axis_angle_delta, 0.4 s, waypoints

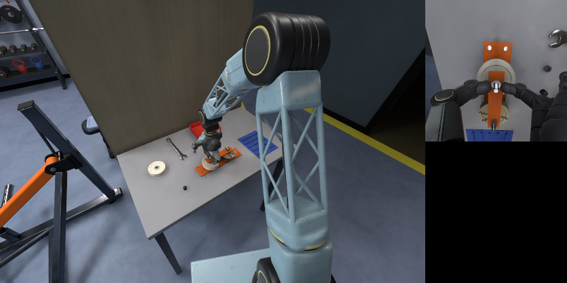R 651 105 63, -1 0 -100, 91 42 -1, 17, tips 0 -21 158, 30 124 157, 0 19 160, -30 125 157. Camera 22 191 788, 72 -11 -69, -15 -99 0

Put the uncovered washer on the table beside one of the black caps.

position: 0.0 0.0 0.0; gripper: 0.0; thumb: 0.0 0.4 0.0; index: 0.0 0.0 0.0; middle: 0.0 -0.5 0.0; ring: 0.0 0.1 -0.1
